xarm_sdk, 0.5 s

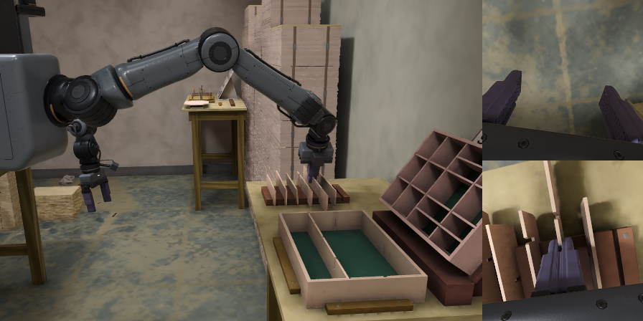R 389 -770 898, 35 11 -93, 30 -95 0, 3. L 390 -5 747, 1 -14 -99, -100 -1 -1, 94. Base. Camera -871 -855 1291, 94 23 -26, 24 -97 -1
right.set_servo_cartesian([389.0, -769.8, 898.5, -179.9, -21.4, 17.4])
right.set_gripper_position(25)
left.set_servo_cartesian([390.2, -4.7, 747.1, -179.5, -8.3, -89.5])
left.set_gripper_position(850)
base.move(0.0, 0.0, 0.0)

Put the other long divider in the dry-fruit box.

right.set_servo_cartesian([364.8, -773.1, 965.4, -180.0, -21.5, 8.1])
right.set_gripper_position(0)
left.set_servo_cartesian([390.3, -4.6, 747.2, -179.5, -8.3, -89.5])
base.move(0.1, 0.0, 0.0)
